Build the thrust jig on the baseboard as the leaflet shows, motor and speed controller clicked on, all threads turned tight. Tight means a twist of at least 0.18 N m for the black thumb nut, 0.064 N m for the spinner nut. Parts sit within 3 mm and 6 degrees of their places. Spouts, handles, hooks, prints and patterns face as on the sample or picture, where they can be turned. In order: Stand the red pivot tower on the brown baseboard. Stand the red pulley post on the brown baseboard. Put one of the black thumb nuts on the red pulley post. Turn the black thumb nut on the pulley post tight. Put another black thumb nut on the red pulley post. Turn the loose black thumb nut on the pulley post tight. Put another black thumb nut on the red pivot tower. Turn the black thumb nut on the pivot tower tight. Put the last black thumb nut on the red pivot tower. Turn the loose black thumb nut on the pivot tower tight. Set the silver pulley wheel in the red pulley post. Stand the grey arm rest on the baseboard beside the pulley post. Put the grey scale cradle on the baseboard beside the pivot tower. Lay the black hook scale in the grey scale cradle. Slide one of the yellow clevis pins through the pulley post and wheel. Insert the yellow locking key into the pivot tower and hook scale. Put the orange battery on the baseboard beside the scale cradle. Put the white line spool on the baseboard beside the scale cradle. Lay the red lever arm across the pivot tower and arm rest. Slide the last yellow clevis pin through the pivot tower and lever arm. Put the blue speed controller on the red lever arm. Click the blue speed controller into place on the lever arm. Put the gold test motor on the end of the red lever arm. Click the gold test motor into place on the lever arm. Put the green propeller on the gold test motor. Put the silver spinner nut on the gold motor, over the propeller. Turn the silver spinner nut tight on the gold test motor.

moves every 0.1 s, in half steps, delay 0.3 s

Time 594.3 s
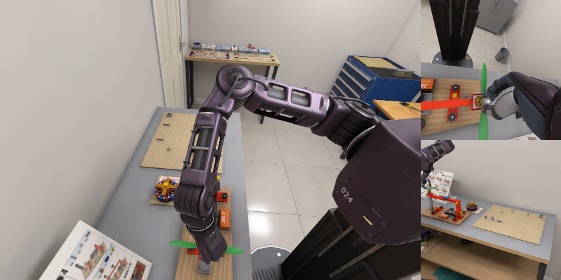C542 R504635299477594525565534432013t512526604i520551605m505552605r492533549l482534544e515554356

R500500498500584500500r500501499e503502522
R498498499500584500500e503502520
R498500500502584500500e501502514
R500500500500584500500
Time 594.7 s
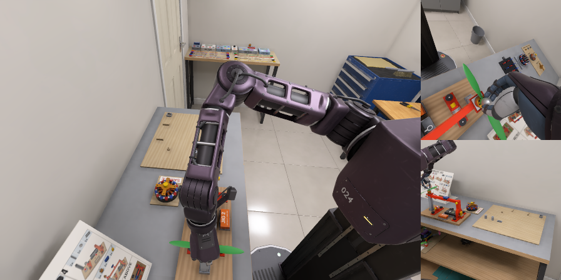C542 R504635299493594533519534408013t512526604i520551605m505552605r492534548l482535543e516553360

R500500500500584500500t502508498r499501500e502500508
R500500502502584500500
R499500502502584500500
R499498502502584501500
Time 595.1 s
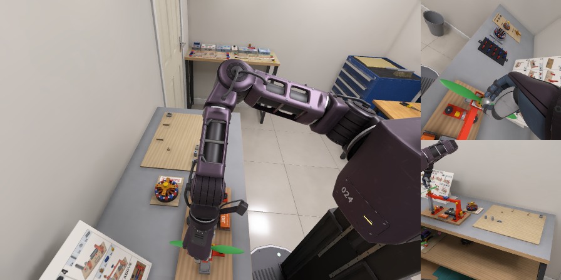C542 R503635299513594532467534412013t512526604i520551605m505552605r492535547l482535543e516553362

R500500502500584502500
R500500502500584500500
R502500501500582500500
R502498501500584500500e498496482
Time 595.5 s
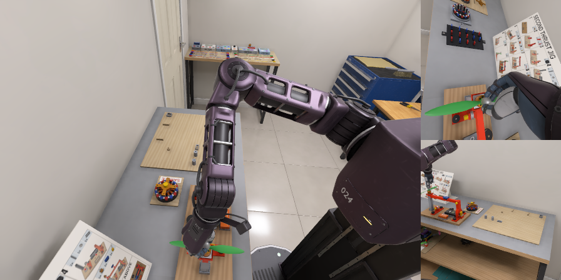C542 R503634299528594521424535444012t513527604i520551605m505552605r491536547l482535543e517552362

R502498501500584500500
R503500503500584500500
R503500503502584500500e498498474
R505500503502584500500e500488467
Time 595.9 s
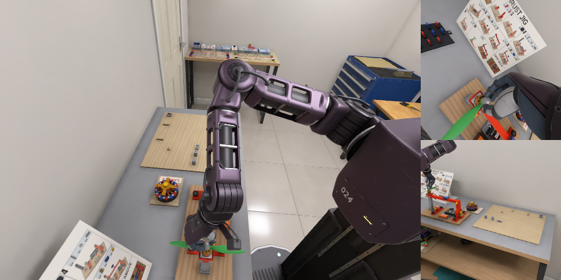C542 R503634299534594502406534493012t512527604i520551605m505552605r491536547l482535543e516552360

R504498501500584500500
R504498501500580500500e499496473
R504498501500566500500
R504498501500550500500
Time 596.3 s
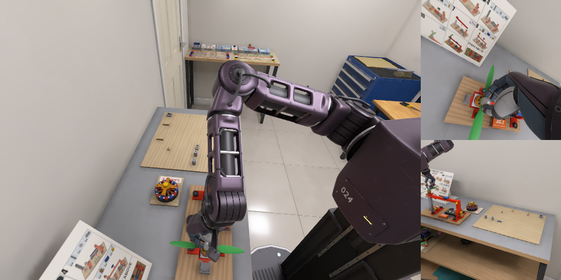C542 R503635300530594484418534545012t513527604i520551605m505551605r491536547l482535543e516551355

R504500499500528500500
hold
hold
R503500497500500500500t501507498m500497499
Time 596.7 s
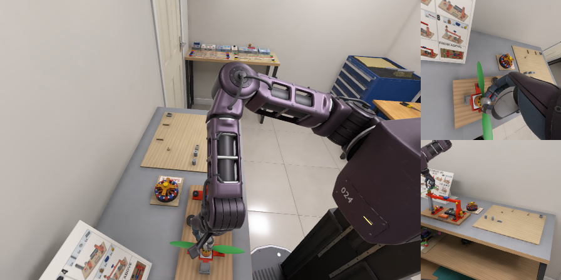C542 R503634300521594473443535575012t513527604i520551605m505551605r491536547l482535543e516551351

Rt500503500i500499500m500499500
Rt500499500i500501500m500501500
Rt500497500i500503500m500503500
Rt500496500i500505500m500505500
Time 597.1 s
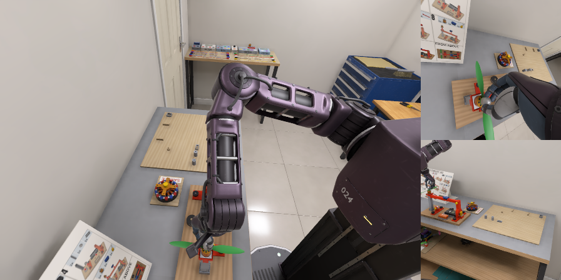C542 R503635300520594472445534576012t512527604i520551605m505551605r491536547l482535543e516551351

Rm500504500
R502498500m500503500r500500501l500500502
Rr500498505l500499503
R502498500500498500500t500499500i500501500l500498505
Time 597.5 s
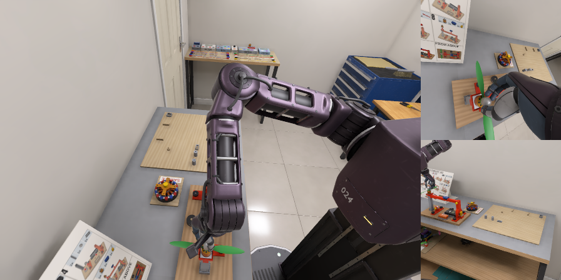C542 R503635299521594472445535576019t512523604i520555605m505555605r491536547l482535543e516551351

R501496498500482500500r500499502
R501494496500462500500r500500502l500500502
R500494494500432500500l501500501
R500494494500408500500l501500501e504490524
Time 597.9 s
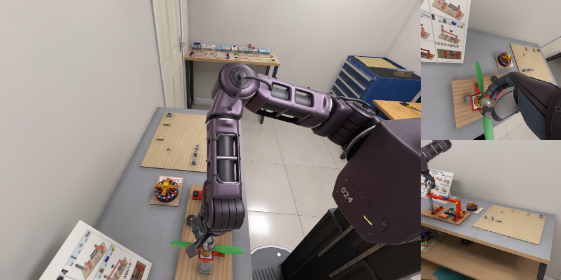C542 R503635300521594472444535575023t512522604i520557605m505557605r491534552l481533547e516551351

R500494494500394500500r500500502l501500501
R500496494500390500500l500500501
R502498493500388500500r500500502l500500501e503500530
R502500491498388500500
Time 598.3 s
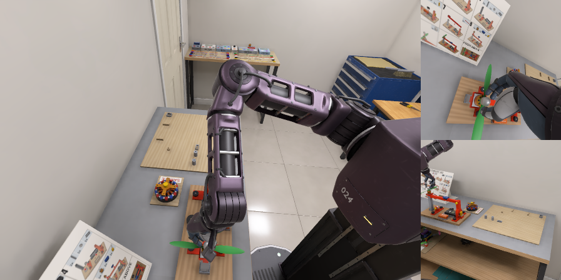C542 R503634299532594486415535540023t512522604i520557605m505557605r491534553l482533549e516550354

R504498493498388500500
R504500493500390500500e502504518
R505498495500390500500
R507498494500390500500
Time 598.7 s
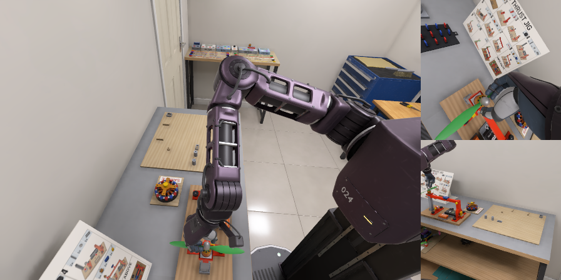C542 R503633299533594511411535470023t512522604i520557605m505557605r491534555l482533550e517550359

R507500496500388500500
R507500496498388500500
R508500498498386500500e494532501
R508500498500388500500
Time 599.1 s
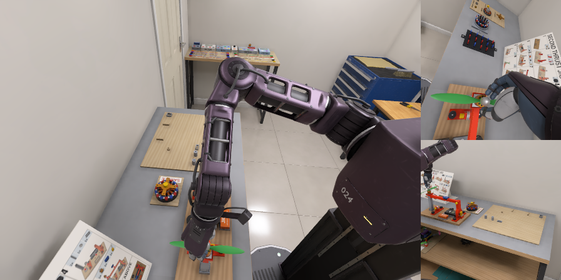C542 R503633299517594530455535418023t512522604i520557605m505557605r491534555l482533550e517552363

R508500500500386500500
R508498500500386500500
R507498502500388500500e493524481
R507500502500388500500
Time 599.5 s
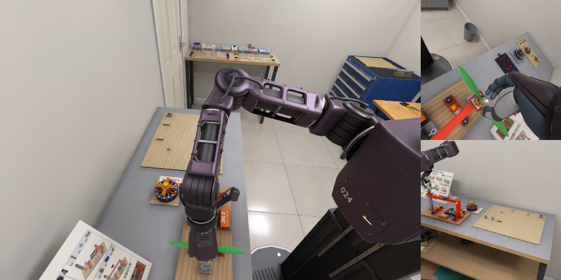C542 R504633299492594533523534409023t512522604i520557605m505557605r491534555l482533550e516558364

R507500502500388500500e495504472
R505500503498388500500e498478466
R503500503499388502500e500454452
R503504503500390502500e502460458
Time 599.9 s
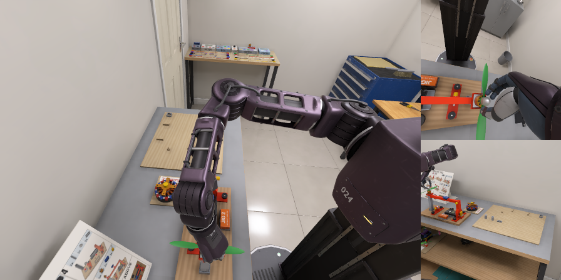C542 R504633299472594518580534450023t512522604i520557605m505557605r491534555l482533550e514564361

R503504503500404500500e503468462
R500504502500428500500
R500504502500458500500
R502502500500482500500
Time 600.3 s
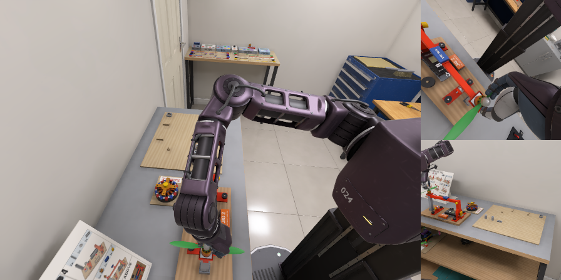C542 R504634299466594493592534518023t512522604i520557605m505557605r491534555l482533550e514558353

hold
hold
Rt501504500i500497500m500497500
R502500500502500501500t501505500i500496500m500496500
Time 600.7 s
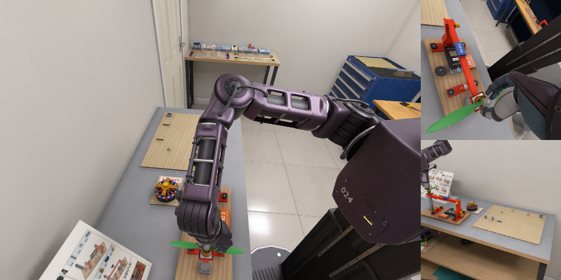C542 R504635299470594485585534541023t512522604i520557605m505557605r491534555l482533550e514557350

Ri500496500m500496500
Rt500501500i499500500m500500501
Rt500505498i499498499m500498499r500500499
R503500497500502500500t501509497i499497499m500497498r500500497l501500498
R503500497500516500500
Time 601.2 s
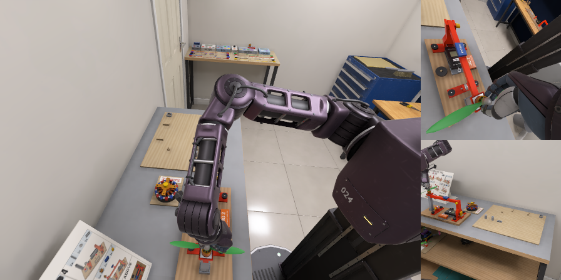C542 R504635299469594486584534542016t513525605i520553605m505554605r491534555l482533550e514557350

R503500497500534500500m500496499e501496504
R503498497500556500500t500506499r500500498l501500498
R503498495500572502500t500503499i500499500m500497499r500500498
R502500493499582502500r500500498l500500498e501494514
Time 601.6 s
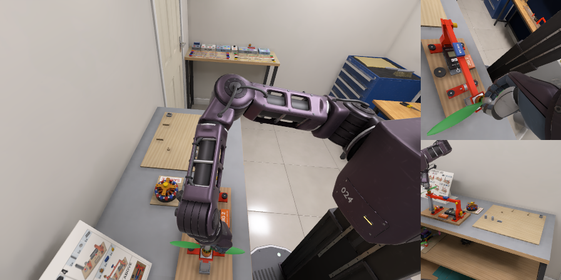C542 R504635299469594488587534536013t513528603i519552605m505554605r491534553l482533548e514557350

R502500493498586500500t501503499r500501498
R502498493500584500500t501504499l500501499e503486514
R500498494500584500500
R500500494500584500500
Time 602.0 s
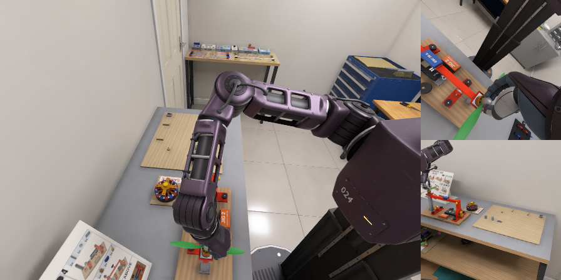C542 R504635299466594504593535491013t512527604i520552605m505554605r492534551l482533546e515556352

R500500494500584500500e504496524
R499500496500584500500e503498522
R499498496500584502500e504498524
R497498497500586502500e503498522
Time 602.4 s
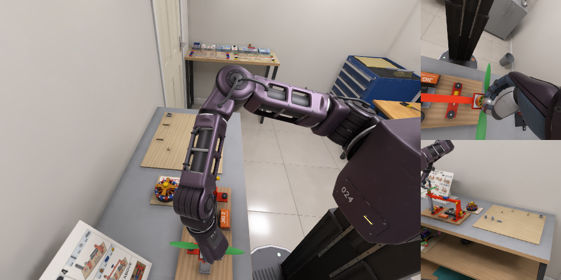C542 R504635299474594522573534441013t513527604i520552605m505554605r492535550l482534545e515554355

R499500496500584500500e503498520
R499500496500584500500r500501499l500500499e503500520
R498500499500584500500e503498514
R498500499500586500500e503498514
